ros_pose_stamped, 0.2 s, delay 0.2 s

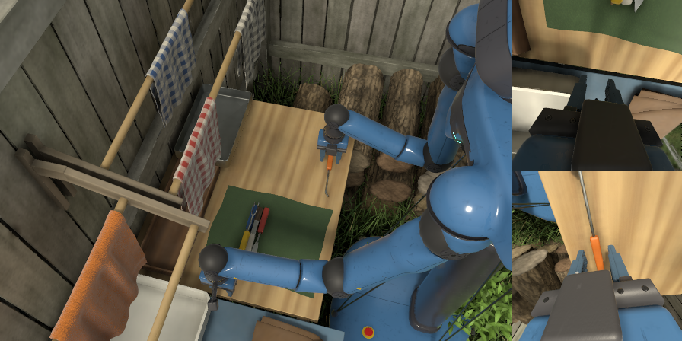R 360 -237 45, 0 0 -100, 100 8 0, 42. L 565 301 77, 0 0 -100, -100 0 0, 37. Base. Camera 289 687 1423, 19 -50 -85, -96 -28 -5
right_pose: {position: {x: 0.3598, y: -0.2371, z: 0.0447}, orientation: {x: 0.676, y: 0.736, z: 0.002, w: 0.000}}
right_gripper: {position: 0.0415}
left_pose: {position: {x: 0.5646, y: 0.3011, z: 0.0766}, orientation: {x: 0.706, y: -0.708, z: 0.000, w: 0.001}}
left_gripper: {position: 0.0368}
base: {forward: 0.0000, left: 0.0000, turn_left: 0.000}

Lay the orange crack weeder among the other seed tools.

right_pose: {position: {x: 0.3582, y: -0.2403, z: 0.0224}, orientation: {x: 0.677, y: 0.736, z: 0.002, w: 0.001}}
base: {forward: 0.0000, left: 0.0001, turn_left: 0.000}
